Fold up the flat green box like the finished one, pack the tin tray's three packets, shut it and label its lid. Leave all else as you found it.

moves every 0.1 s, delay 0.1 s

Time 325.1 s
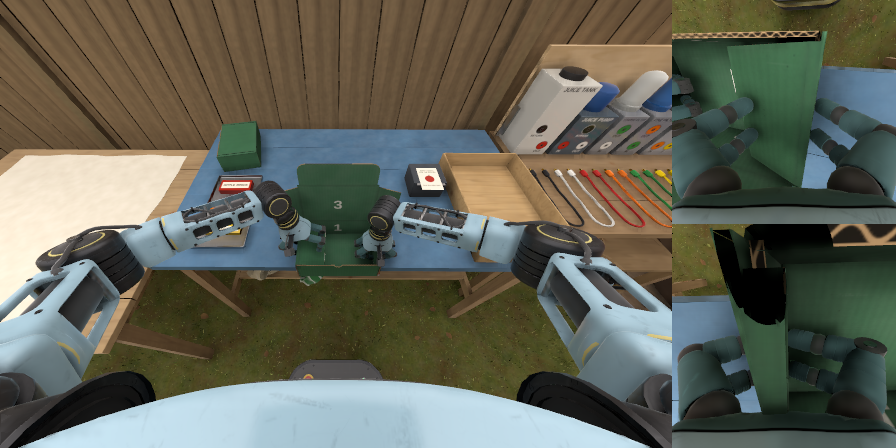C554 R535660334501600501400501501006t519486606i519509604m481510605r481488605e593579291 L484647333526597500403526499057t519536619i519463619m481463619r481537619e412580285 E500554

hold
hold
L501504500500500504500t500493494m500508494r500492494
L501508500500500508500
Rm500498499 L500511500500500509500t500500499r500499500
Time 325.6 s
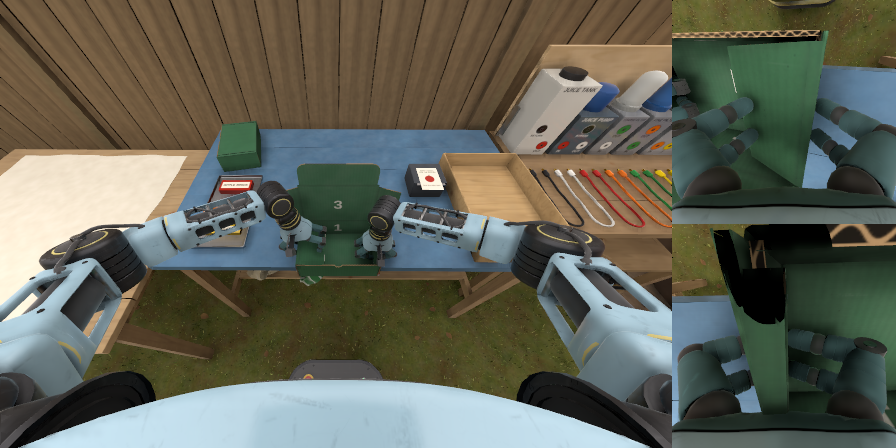C554 R536660334501600501400501501006t519486606i519509604m481510605r481488605e593579291 L484647333524597501403524499056t519535618i519463619m481465618r481536618e414579286 E500554

Rt500503497 L500511500500500507500t500498500i500509498m500504500r500495500
L499512500500500506500t500498501i500510497
L498512500500500505500i500507498m500500503
Rr500504498 L497512500500500505500i500503499
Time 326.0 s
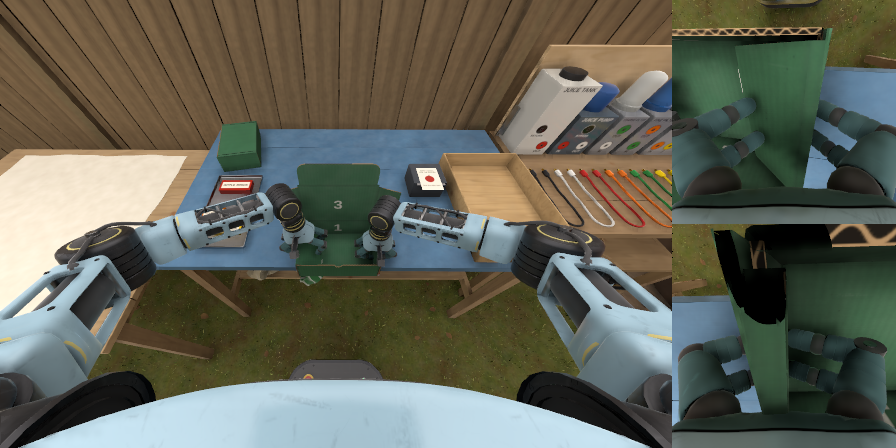C554 R535660334501600501400501501006t519487606i519509604m481510605r481488605e593579291 L484650334515599501401515499049t518532616i519467619m481472614r481532616e417580288 E500554

L497511500500500505500i500501500m500500501
Rt500502497 L497510500500500505500m500502500
L496510500500500505500t500498498i500502499m500504498r500497498
L496509500500500505500
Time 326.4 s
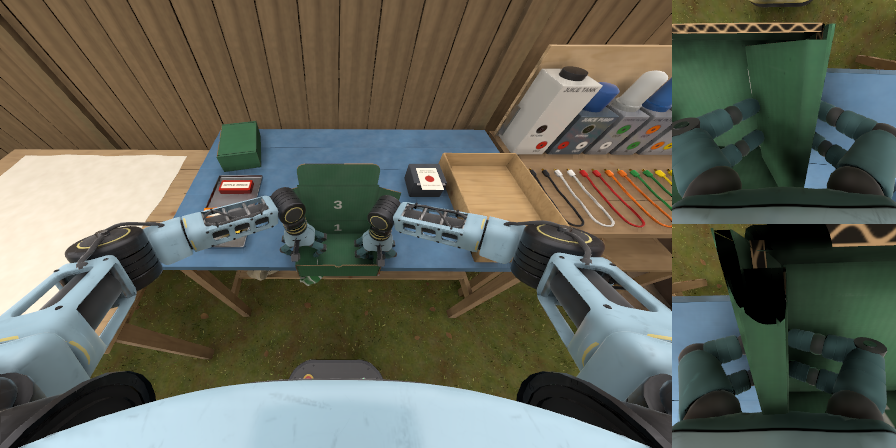C554 R535660334501600501400501501006t519487606i519509604m481510605r481488605e593579291 L482654333509600500400509499044t518530616i519470617m481471616r481529616e419581288 E500554

L496508500500500505500m500503498
L497505500t500499499i500502498m500502498r500498498
Lt500498499i500502498m500502498r500498498
Lt500498498i500502498r500498498
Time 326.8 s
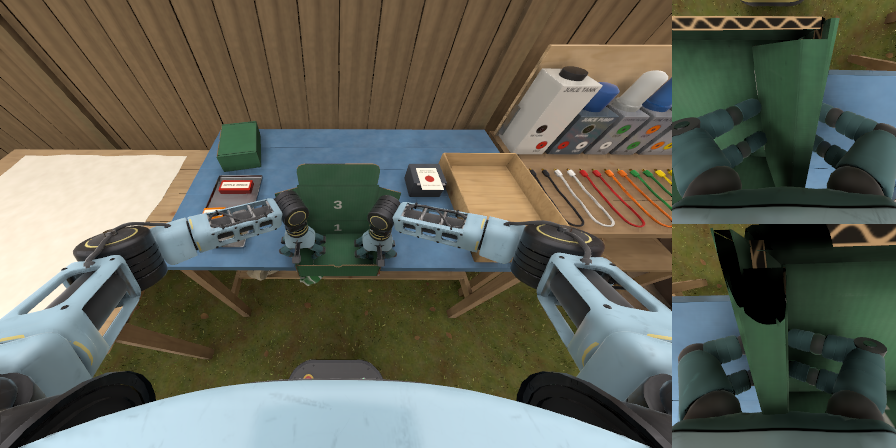C554 R535660334501600501400501501006t519487606i519509604m481510605r481488605e593579291 L481656333504600500400504499040t518528614i519471616m481474613r481526614e420581289 E500554

R500500500500500500500 L500500500t500498498i500502498m500502498r500498498
Li500503498r500498498
Lt500499498i500503497m500503498
Ri500498498r500504498 Lt500499498i500504497r500498498
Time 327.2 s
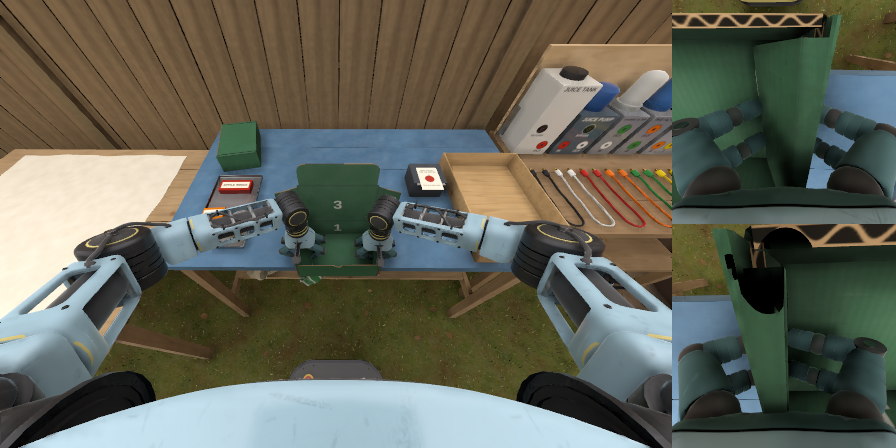C555 R535660333501600501400501501006t519487606i519509605m481510605r481488605e593579290 L481657333503600500400503499036t519525612i519473614m481475611r481524612e420581288 E500554

Lt500498498i500505497m500504498r500497498
Lt500497497i500506495m500505496r500496496
L499501499500500501500t500496497i500506495m500506496r500495496
L497503498500500502500t500495497i500508494m500508495r500493495
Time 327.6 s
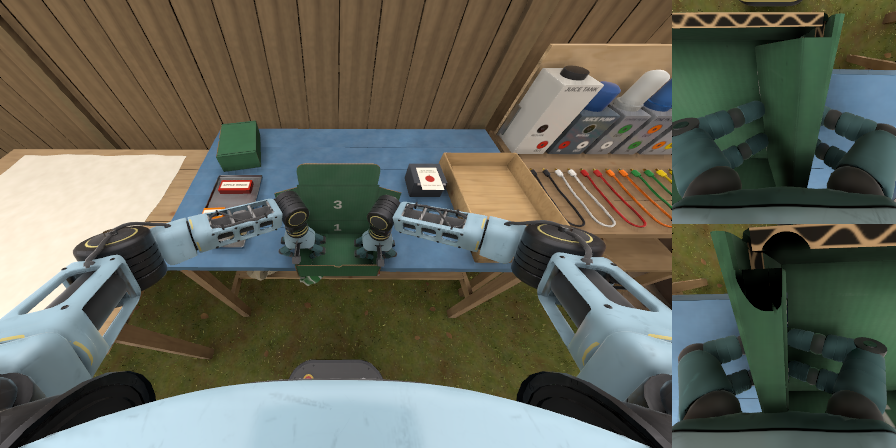C555 R535660333501600501400501501006t519487606i519509605m481510605r481489605e593579290 L481657333503600500400503499031t519523610i519476611m481477610r481523610e420581288 E500554

L496504497500500503500t500494498i500507495m500509496r500492496
L496503498t500495498i500507496r500492496
Ri500498497 L496502498t500496498m500507497r500492496
Rm500497498 Lt500496498i500507497m500508496r500492496
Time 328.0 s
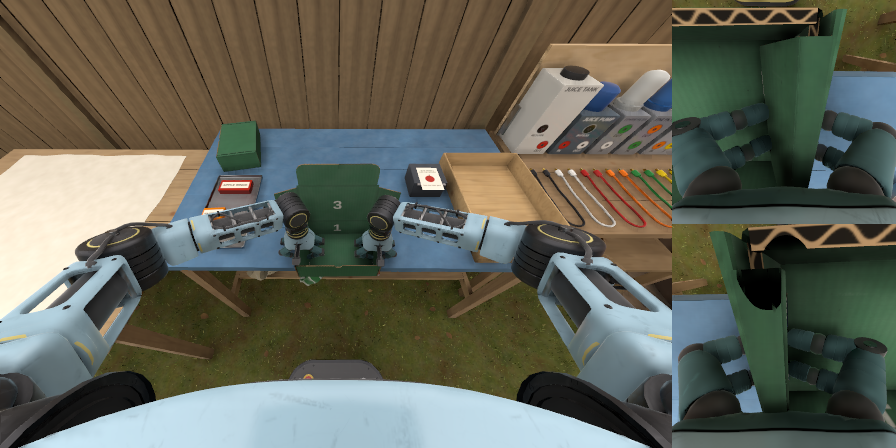C555 R535660333501600501400501501006t519487606i519509605m481510605r481489605e593579290 L480658332501600500400501499022t519519607i519480608m481481607r481519608e420581288 E500554

L496500499i500507496
Rm500497497 Lt500496498i500508496m500509495r500492495
Rr500503497 Lm500510495r500491495
Lt500496497i500509495m500510494r500491494
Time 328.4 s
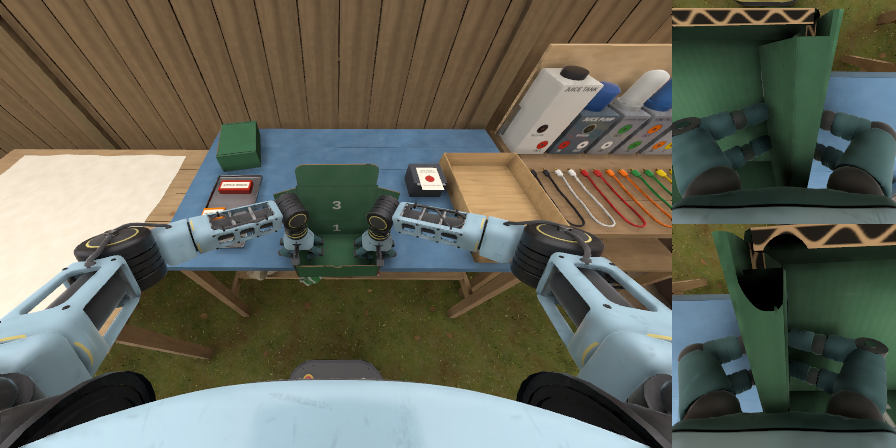C555 R535660333501600501400501501007t519487606i519510604m481510605r481489605e593579290 L479658332501600500400501499021t519518607i519480608m481481607r481518608e420581288 E500554

Ri500497497 Lt500495497i500510495m500511494r500490494
Li500510494r500490493
Lt500495497m500511494r500490493
Ri500497498 Lr500490493
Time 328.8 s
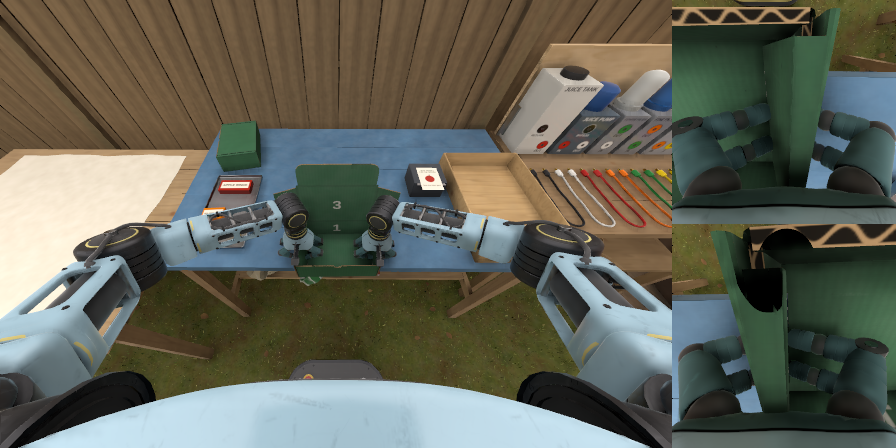C555 R535660333501600501400501501007t519487606i519510604m481510605r481489605e593579290 L479658332500600500400500499017t519516607i519483607m481484606r481516607e420581288 E500554

Rm500496497r500502498 Lt500496497
Ri500496498 L501498499t500496496i500506497m500508495r500491494
L501497499t500496496i500506497r500491494
Rr500502497 L502497499t500496496m500508495
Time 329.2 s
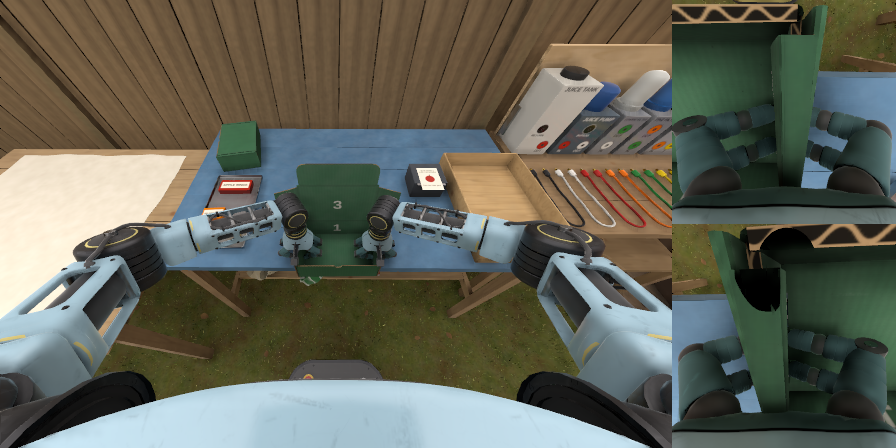C555 R535660333501600501400501501006t519487606i519509604m481510605r481488605e593579290 L479658332500600500400500499012t519514606i519486605m481487605r481514606e420581288 E500554

Lt500496496i500506497r500490493
Lt500496495
Lt500496495m500507495
Rr500503498 L501499499t500496495r500491493
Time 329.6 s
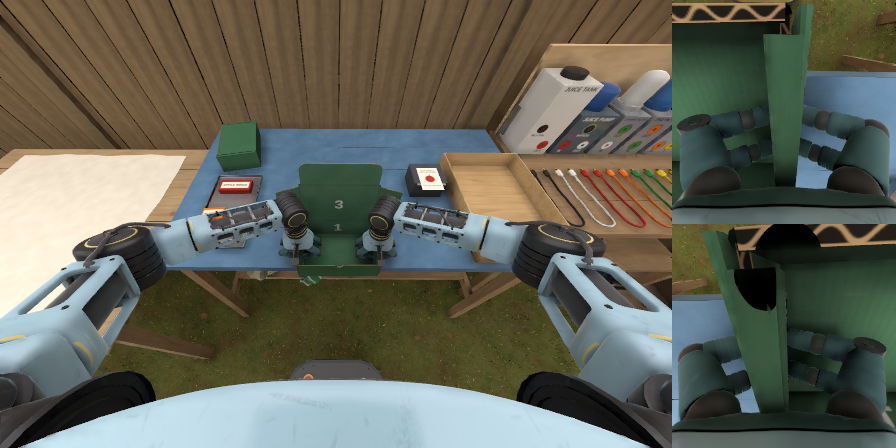C555 R535660333501600501400501501006t519487606i519509604m481510605r481488605e593579290 L479657332500600500400500499008t519513606i519489605m481490604r481512605e420581288 E500554

Lt500495495i500504497r500491493
Ri500498498 Lt500492494i500509496m500510494r500487492
Lt500489492i500510495m500512492r500485490
Rr500504498 Li500511495m500513492r500485490
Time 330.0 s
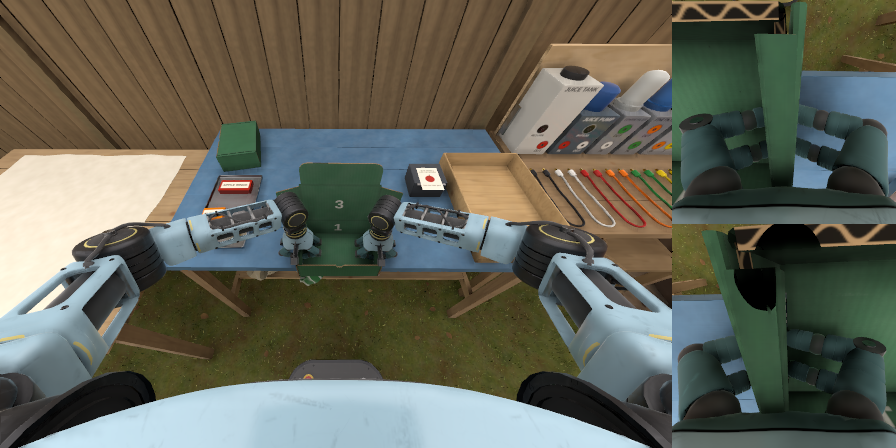C555 R536660333500600501400500501006t519487606i519509604m481510605r481488605e593579290 L479657332500600500400500498004t519511606i519490604m481491604r481511604e420581288 E500554

Li500511494m500513491r500484489
L501501499t500495497i500506497m500507496r500492495
L500504499t500501500i500500499m500500499r500500499
L499506499t500502500i500498499m500498499r500502499
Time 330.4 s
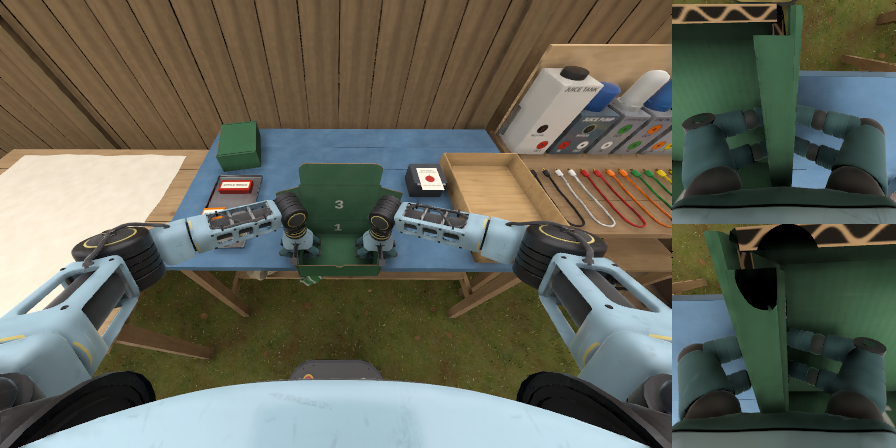C555 R536660333500600501400500501006t519487606i519509604m481510605r481488605e594579290 L479657332501600500400501499003t519510606i519491606m481491606r481511606e420581288 E500554

L499507499t500501499i500499499m500499499r500501499
L500507499
L500508499
L500509499
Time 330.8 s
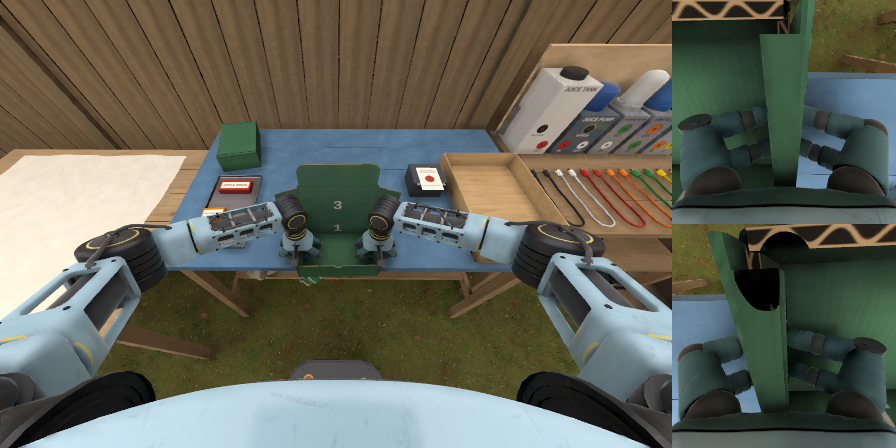C555 R535660333501600501400501501006t519487606i519509604m481510605r481488605e593579290 L478659332501600500400501499007t519512606i519489605m481490605r481513605e420582287 E500554

Rt500503496 L499510499
L499511499
Ri500499498
Rm500497497 Lt500499499
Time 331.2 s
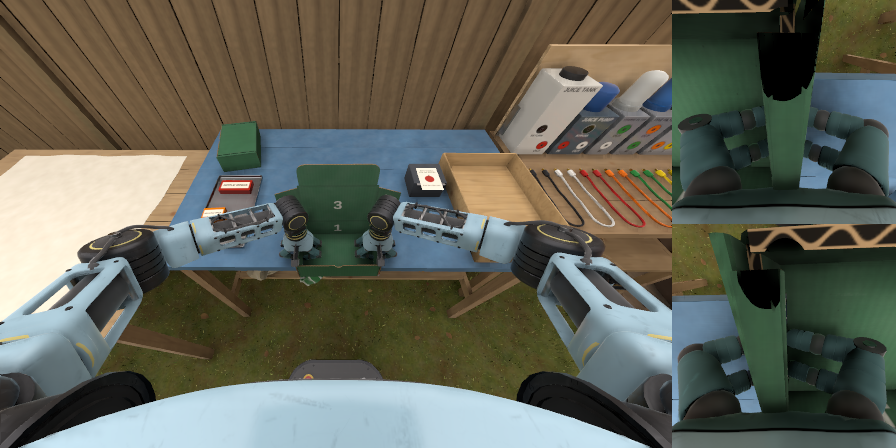C554 R535660334501600501400501501006t519487606i519509604m481510605r481488605e593579291 L478660333501600501400501499007t519513606i519489605m481490605r481513605e420583288 E500554

Lm500501499r500499499
hold
Ri500498498
Rt500491500i500512502m500511501r500492501 L499507499t500511502i500488503m500487503r500511503
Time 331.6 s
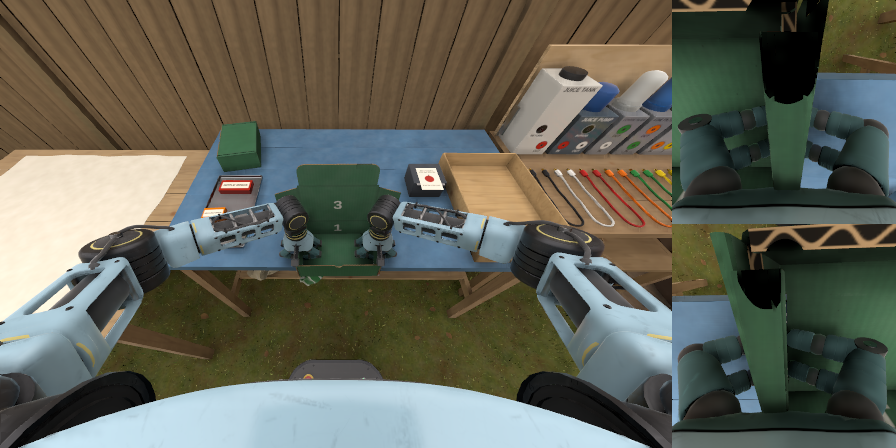C554 R535660334501600501400501501006t519487606i519509604m481510605r481488605e593579291 L478660333501600501400501499007t519513606i519489605m481490605r481513605e421583288 E500554

R499500500t500484506i500522509m500520508r500484509 L500502499t500520508i500482508m500477509r500520510
Rt500480508i500524510m500523509r500480510 L500500499t500520508i500483508m500479509r500523511
R500500500t500490506i500514507m500514507r500486507 L499500499t500510505m500488506r500511506
R500496499i500506504m500506504r500493503 L499497498t500502501i500493503m500495503r500503501
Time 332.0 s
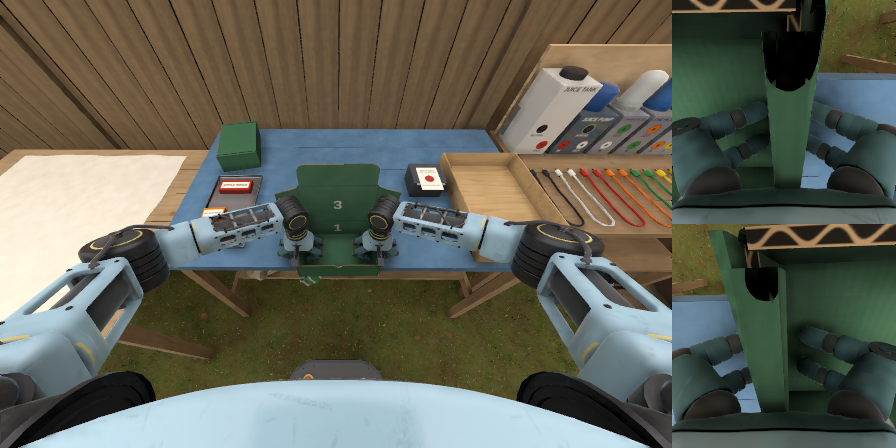C554 R535660334501600501400501501036t519473611i519525610m481524611r481476612e593579291 L479660333501600500400501499036t519528613i519476611m481474611r481528613e421582288 E500554

R500490498500499500500t500499501m500504503 L500490498i500493503m500496503
R500482497i500504503 L500482497i500494503
R500475497499498500500i500502501m500501501 L500474497t500501500i500498501m500499501
R500469496i500501500 L499467496
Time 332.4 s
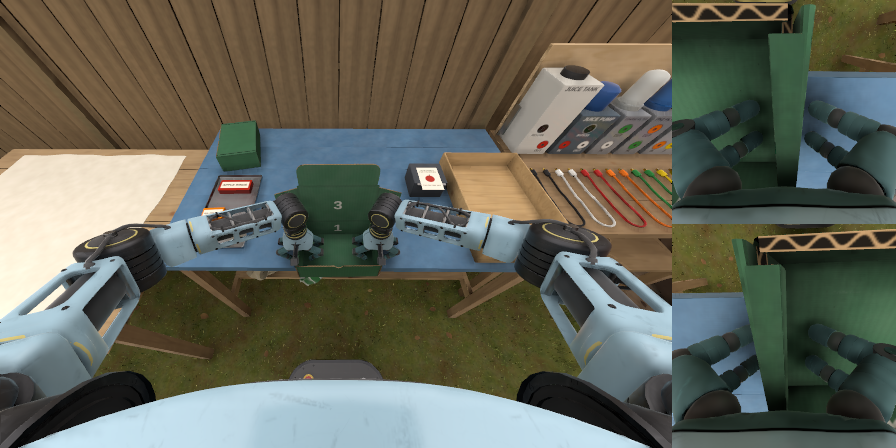C555 R535657333501600501400501500044t519470614i519530614m481530614r481469614e594578290 L479657332501600500400501499044t519530614i519469614m481469614r481530614e419581287 E500554

R501462497i500499500 L499460497i500501499
R506458496 L493457495
R515457493 L483457491
R526460486 L470460485e469479489
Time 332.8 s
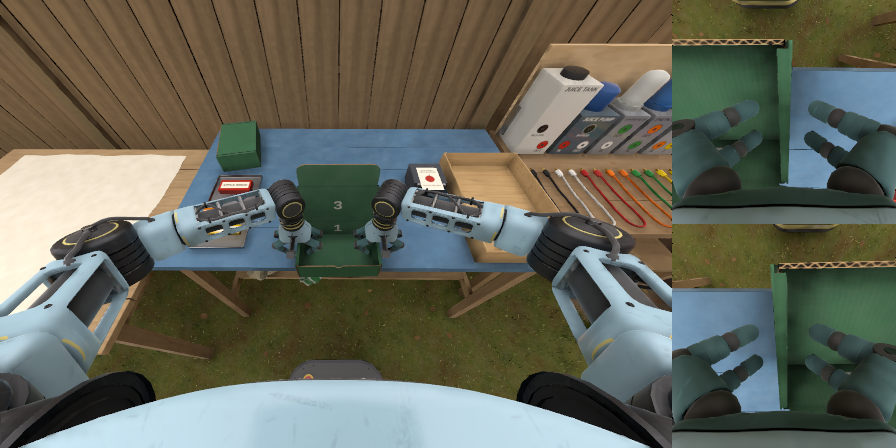C555 R536645332500600500400500499045t519470614i519530615m481531615r481469614e598573290 L478644331501600501400501499044t519530614i519470614m481469615r481530614e415577288 E500554

R538463480 L459462479
R546467475 L450467475
R551471473 L446472472
R553478470499500500500 L444479470
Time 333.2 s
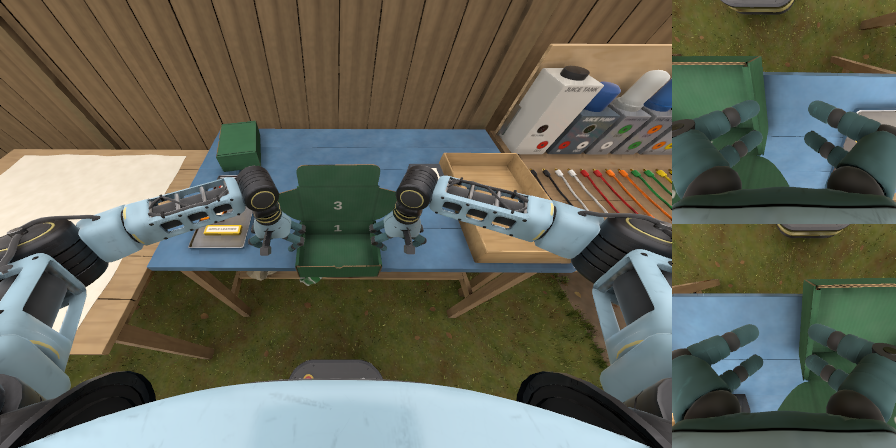C555 R547632327500600501400500499044t519470614i519530615m481531615r481469614e610567283 L465631325501600501400501499043t519530614i519470614m481469615r481530614e402570281 E500554

R554486468 L443487468
R554493465 L442493466
R555496464 L441497466
R555498462 L440498465
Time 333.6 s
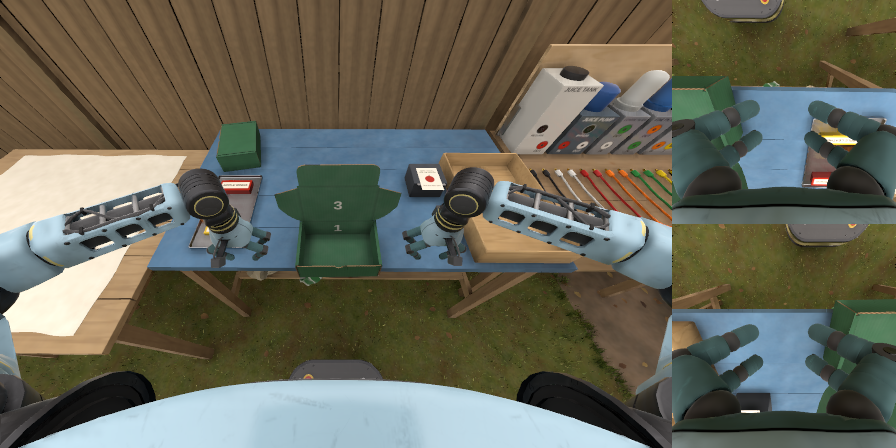C555 R566626316500600501400500498044t519470614i519530615m481531615r481469614e625561267 L446625314501600501400501499043t519530614i519470614m481469615r481530614e387563264 E500554

R556499462 L440498465
R555499462 L451499471
R555499462 L470499483
R554499462e503474440 L488500493
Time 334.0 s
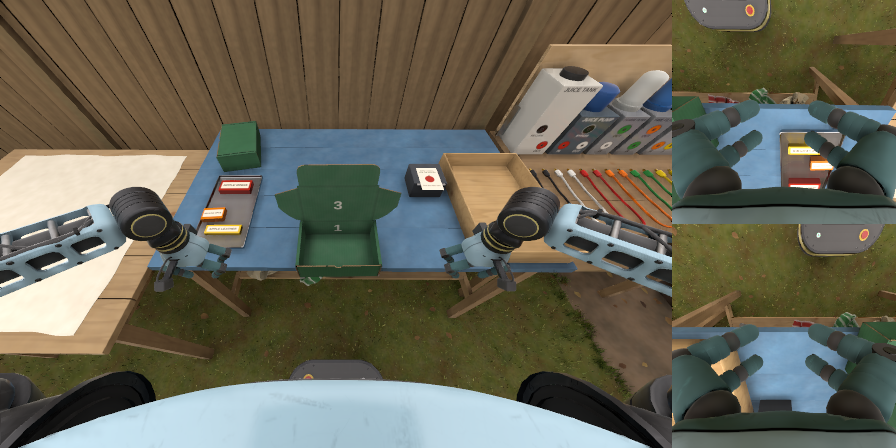C554 R586625304500600500400500498044t519470614i519530615m481531615r481469614e633553246 L426624303501600501400501499043t519530614i519470614m481469615r481530614e380553244 E500554

R553499461e497476440
R549499458e492477439
R544499453
R540499448
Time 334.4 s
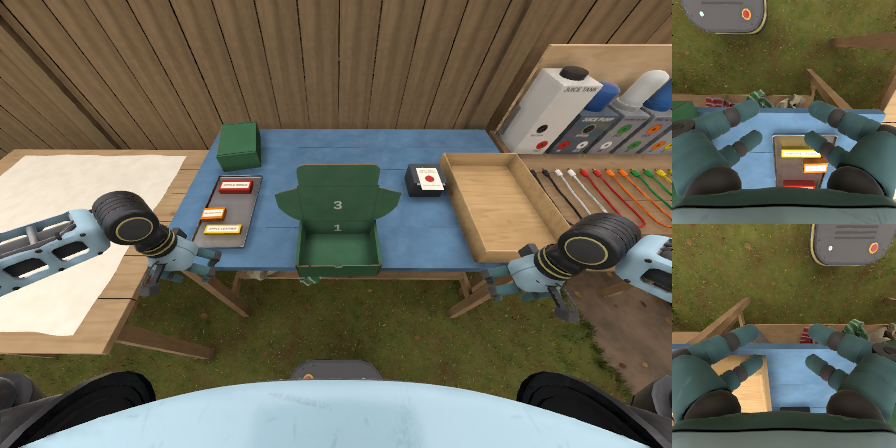C555 R604625291500600500400500498044t519470614i519530615m481531615r481469614e633543224 L423624302501600500400501499043t519530614i519470614m481469615r481530614e379551241 E500554

R537500445
R536500445
R536500445e469479454
R530499455
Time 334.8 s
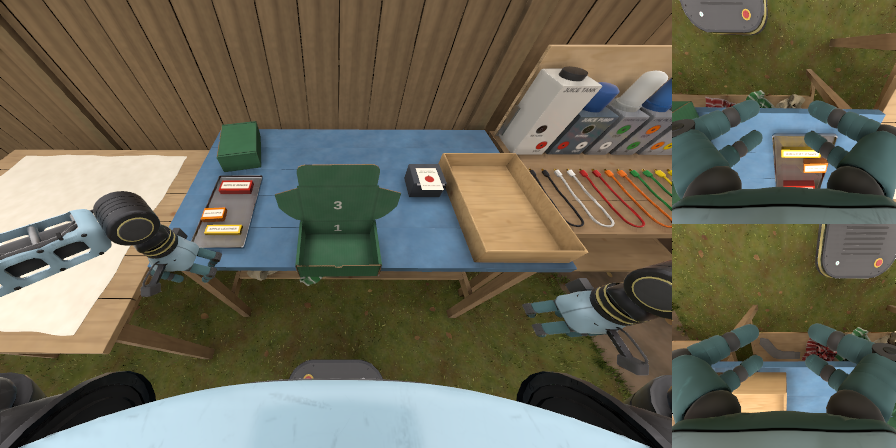C554 R618625273500600500400500498044t519470614i519530615m481531615r481469614e625534205 L423625302500600500400500499043t519530614i519470614m481469615r481530614e379552242 E500554

R518499473
hold
hold
hold
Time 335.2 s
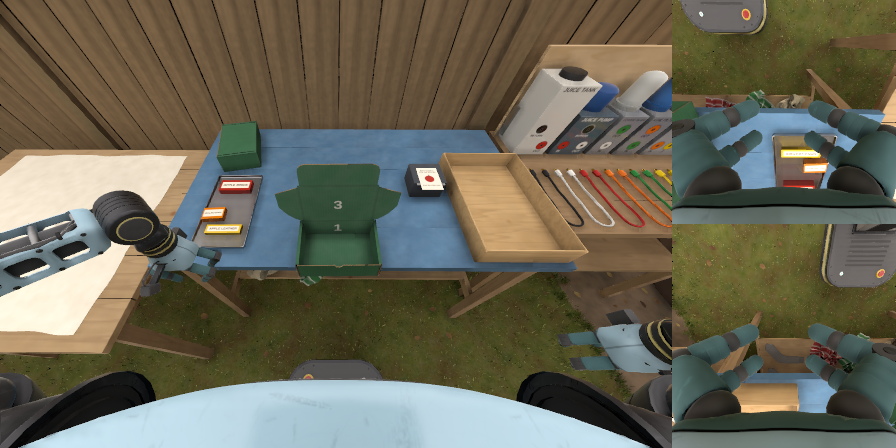C554 R626624262500600500400500499044t519470614i519530615m481531615r481469614e619530196 L423624302500600500400500499043t519530614i519470614m481469615r481530614e379551242 E500554

hold
Lt500502502i500498502m500499501r500502502
Lt500510510i500490510m500491509r500510510
Lt500523516i500477516m500478515r500523516
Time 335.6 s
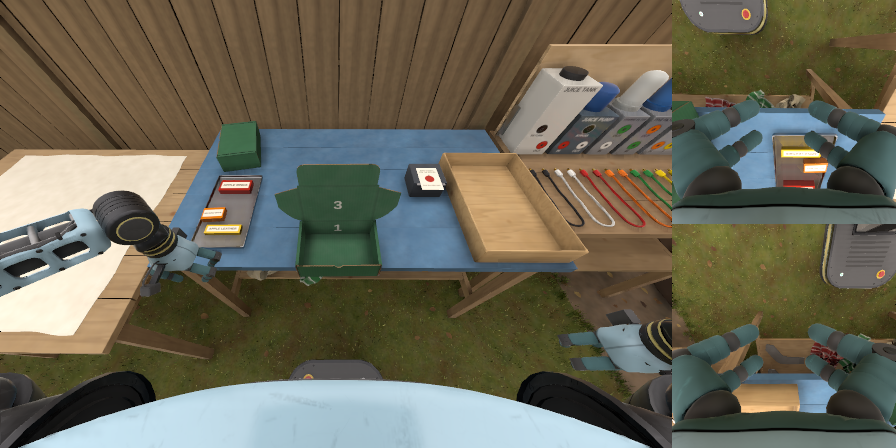C554 R626624261500600500400500499044t519470614i519530615m481531615r481469614e619530196 L423624302500600500400500499044t519530614i519470614m481469615r481530614e379551241 E500554

Lt500530515i500469515m500469515r500531515
Lt500525508i500473509m500473509r500527509
hold
Lt500506500i500493500
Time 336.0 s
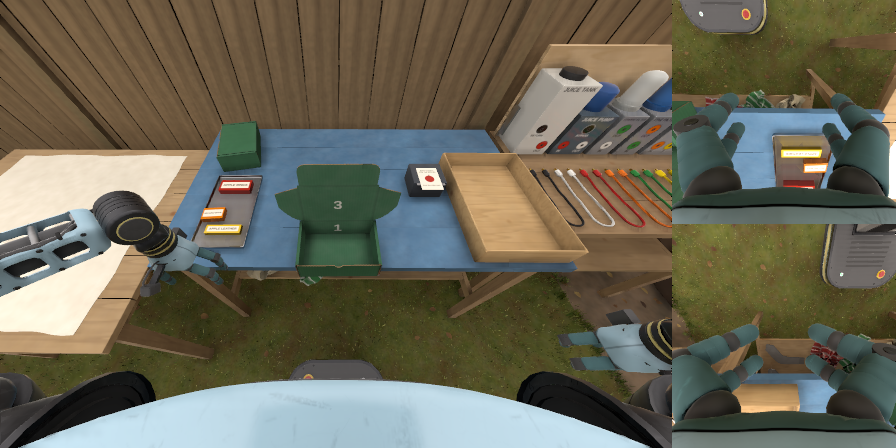C554 R626624262500600500400500499044t519470614i519530615m481531615r481469614e619530196 L423624302500600500400500499103t519560631i519441631m481441631r481559631e379551241 E500554

hold
hold
B503501498
B512505494
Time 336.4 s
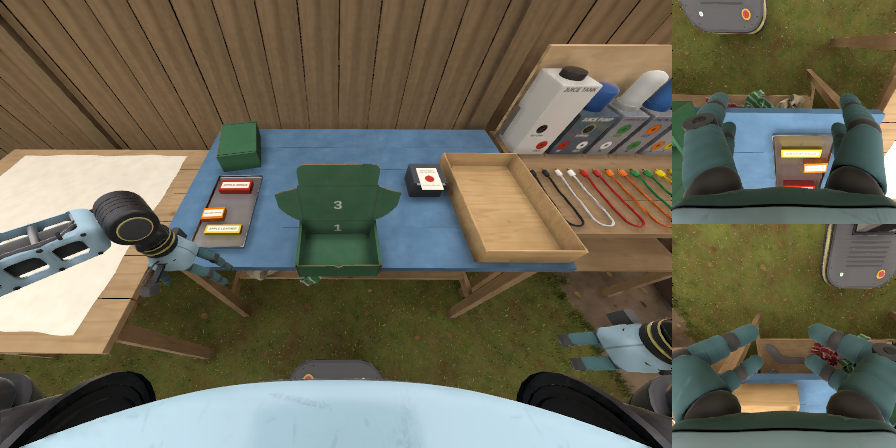C554 R626624262500600500400500499044t519470614i519530615m481531615r481469614e619530196 L423624302500600500400500499112t519566631i519434631m481434631r481566631e379551241 E500554

B524509487
R498500503 B536514481
B546517476
B553519472
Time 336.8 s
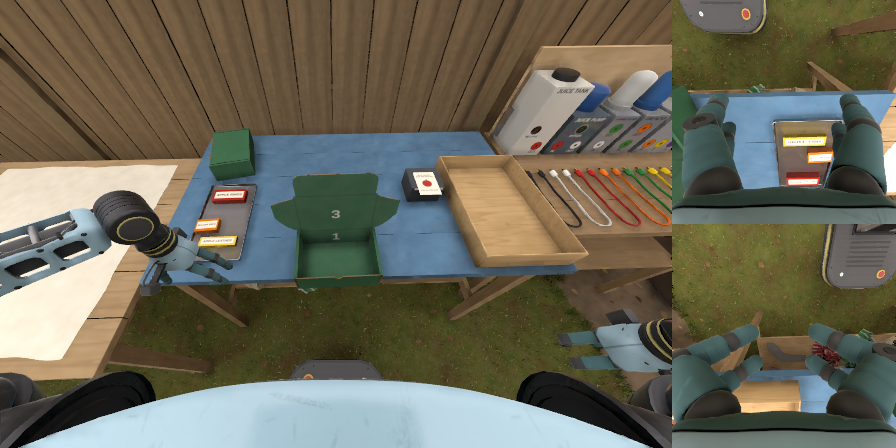C554 R626625262500600500400500499044t519470614i519530615m481531615r481469614e619530197 L423624303500600501400500499112t519566631i519434631m481434631r481566631e379552240 E500554

B557520470
B556521470
B552519472
B546517476
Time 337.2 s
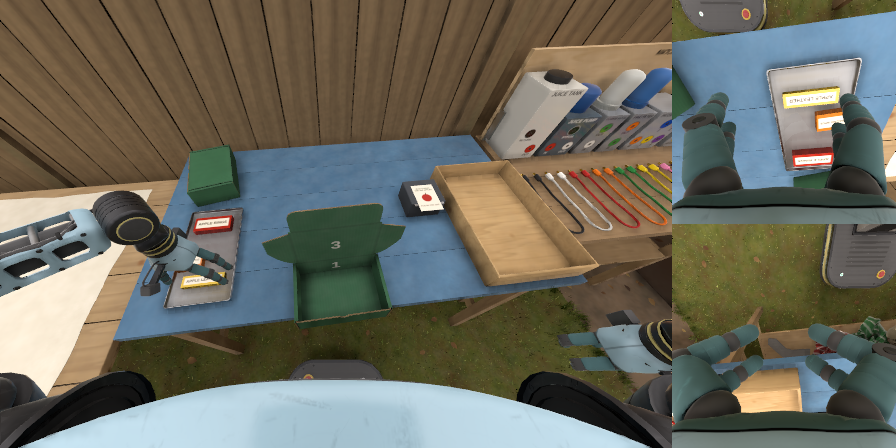C555 R626624261500600500400500499044t519470614i519530615m481531615r481469614e620530194 L423625301500600500400500499112t519566631i519434631m481434631r481566631e380551237 E500554

B538514480
B526510486
B513505493
hold
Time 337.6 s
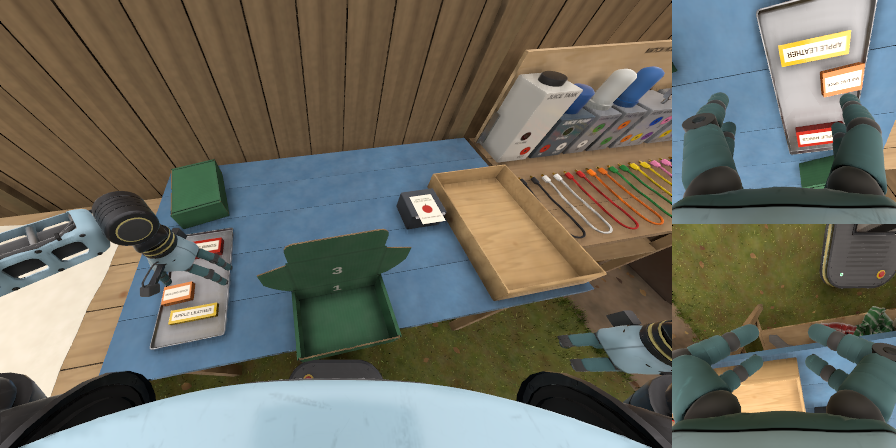C555 R626624260500600499400500499044t519470614i519530615m481531615r481469614e619530194 L423625301501600500400501499112t519566631i519434631m481434631r481566631e380551238 E500554

hold
hold
hold
hold
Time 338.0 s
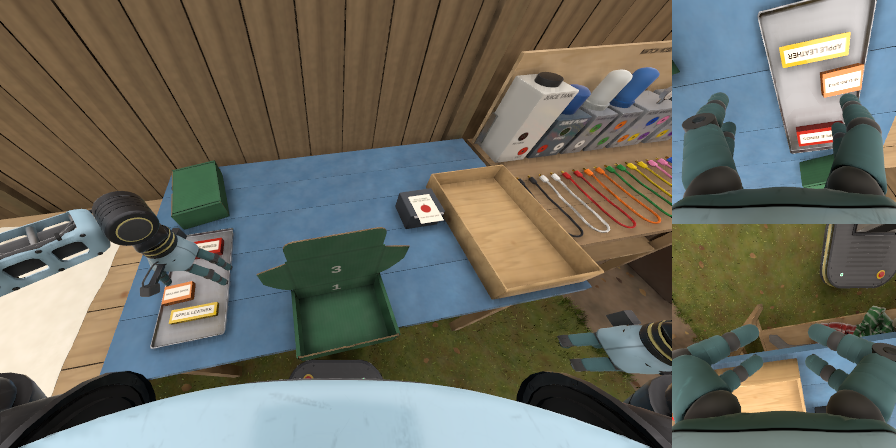C554 R626624262500600500400500499044t519470614i519530615m481531615r481469614e618530197 L423624302500600501400500499112t519566631i519434631m481434631r481566631e379551242 E500554

hold
hold
hold
L497500504500492500500t500493500i500507500m500507500r500493500
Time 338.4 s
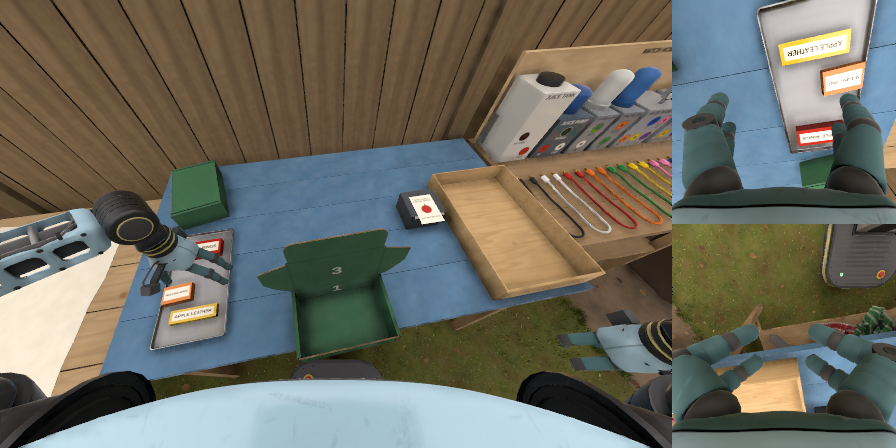C554 R626624261500600500400500499044t519470614i519530615m481531615r481469614e619530196 L423624302500600500400500499112t519566631i519434631m481434631r481566631e379551241 E500554

L493501510500485500500t500488500i500512500m500512500r500488500
L490502514500480500500
L490502514500478500500t500490499i500511499m500510499r500490499
L490501514500478500500t500498500i500501500m500501500r500500499
